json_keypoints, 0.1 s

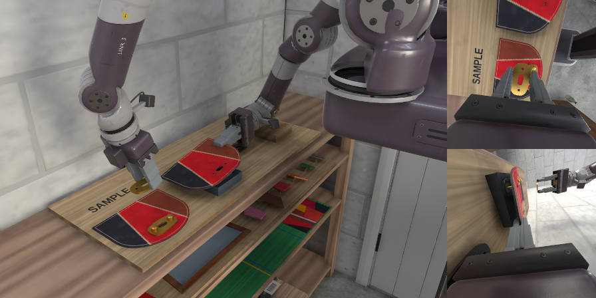R 471 -43 69, 8 98 -17, 1 17 99, 3. L 457 240 117, -2 -35 -94, -100 6 0, 36. Base. Camera -61 722 539, 50 -73 -46, -83 -56 -1
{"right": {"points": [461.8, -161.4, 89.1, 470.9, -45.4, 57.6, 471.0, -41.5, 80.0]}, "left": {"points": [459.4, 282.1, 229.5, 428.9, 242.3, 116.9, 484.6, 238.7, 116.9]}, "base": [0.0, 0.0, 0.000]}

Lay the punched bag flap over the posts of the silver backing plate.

{"right": {"points": [461.0, -161.5, 90.2, 470.0, -46.3, 56.3, 470.2, -42.3, 75.9]}, "left": {"points": [459.4, 282.1, 229.7, 433.9, 241.9, 117.2, 479.7, 239.0, 117.2]}, "base": [0.1, -0.1, 0.000]}
